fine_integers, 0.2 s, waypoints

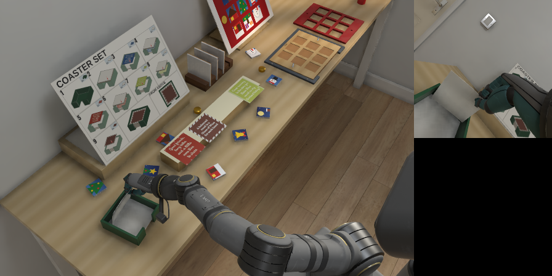R 596 255 109, 46 20 -87, 80 34 50, 0, tips 13 35 104, 17 42 105, 1 42 104. Base. Camera -32 515 1094, 49 -43 -76, -66 -75 0
59648,25524,10945,15350,23237,6243,0,1266,3527,10370,1748,4198,10535,143,4229,10421,0,0,0

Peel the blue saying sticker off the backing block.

58421,25093,8539,15607,23810,5458,0,1764,6152,8960,1550,2097,9396,399,3324,9918,-11,13,-1
